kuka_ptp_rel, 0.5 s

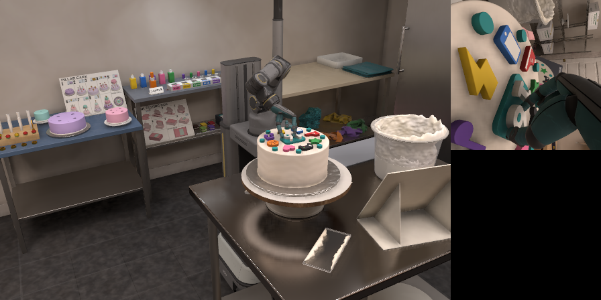R joints -4 37 -58 71 78 80 -131, 575 -187 284, 49 -23 -84, 43 90 0, 16, tips 12 20 105, 14 59 105, 5 38 54. Torso joints 592. Base. Camera 1787 -978 895, -83 37 -42, 43 90 -4

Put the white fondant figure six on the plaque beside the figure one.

GRIP(17.5)
SET_thumb({thumb_x -1.6, thumb_y -7.2, thumb_z 1.1})
SET_index({index_x 0.3, index_y 6.9, index_z 1.4})
